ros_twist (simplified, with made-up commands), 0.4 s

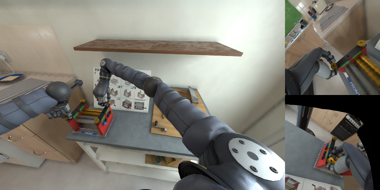R 602 -101 141, 0 1 -100, -66 75 1, 22, tips 15 28 124, 24 64 125, 6 64 125, -10 40 66, -22 39 59. L 614 108 142, 0 0 -100, -75 -66 0, 22, tips 15 -28 125, 23 -66 125, 7 -64 126, -10 -40 66, -21 -39 59. Base. Head -33 39. Camera 123 -48 546, 65 -43 -63, -55 -84 0

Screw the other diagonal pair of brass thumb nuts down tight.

right_twist: {linear: {x: -0.001, y: 0.001, z: 0.002}, angular: {x: 0.00, y: 0.01, z: 0.09}}
right_gripper: {position: 0.017}
right_thumb: {thumb_x: 0.001, thumb_y: -0.002, thumb_z: 0.000}
right_index: {index_x: -0.002, index_y: -0.009, index_z: 0.000}
right_middle: {middle_x: 0.000, middle_y: -0.008, middle_z: 0.000}
right_ring: {ring_x: 0.000, ring_y: 0.000, ring_z: 0.000}
right_little: {little_x: 0.000, little_y: 0.000, little_z: 0.000}
left_twist: {linear: {x: 0.000, y: 0.000, z: 0.002}, angular: {x: -0.01, y: 0.01, z: 0.10}}
left_gripper: {position: 0.018}
left_thumb: {thumb_x: 0.000, thumb_y: 0.005, thumb_z: -0.001}
left_index: {index_x: 0.000, index_y: 0.013, index_z: 0.000}
left_middle: {middle_x: 0.000, middle_y: 0.004, middle_z: 0.000}
left_ring: {ring_x: 0.000, ring_y: 0.000, ring_z: 0.000}
left_little: {little_x: 0.000, little_y: 0.000, little_z: 0.000}
cmd_vel: {linear: {x: 0.000, y: 0.000}, angular: {z: 0.000}}
head: {pan: 0.00, tilt: 0.00}
